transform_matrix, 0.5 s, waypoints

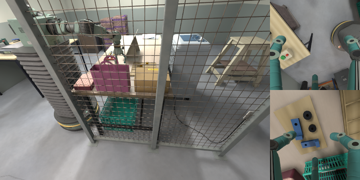R 112 -664 92, 0 0 -100, -73 -68 0, 89, tips 0 -58 147, 42 24 147, -45 26 147. L 467 414 270, 0 0 -100, 0 -100 0, 142, tips 0 82 147, 71 -41 147, -71 -41 147. Base. Camera -898 -1015 579, 76 16 -63, 17 -98 -5
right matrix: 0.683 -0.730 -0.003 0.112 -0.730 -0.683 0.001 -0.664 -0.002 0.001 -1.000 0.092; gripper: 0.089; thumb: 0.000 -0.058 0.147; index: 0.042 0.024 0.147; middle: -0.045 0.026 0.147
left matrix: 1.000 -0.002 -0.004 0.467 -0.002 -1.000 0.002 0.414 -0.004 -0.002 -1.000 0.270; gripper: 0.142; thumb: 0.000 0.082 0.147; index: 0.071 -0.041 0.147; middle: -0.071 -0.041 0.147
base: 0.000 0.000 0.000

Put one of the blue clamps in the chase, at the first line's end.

right matrix: -0.065 -0.998 -0.002 0.071 -0.998 0.065 0.003 -0.638 -0.002 0.002 -1.000 0.052; gripper: 0.051; thumb: 0.000 -0.038 0.139; index: 0.026 0.015 0.132; middle: -0.028 0.016 0.134
left matrix: 1.000 -0.002 -0.005 0.468 -0.002 -1.000 0.001 0.413 -0.005 -0.001 -1.000 0.270
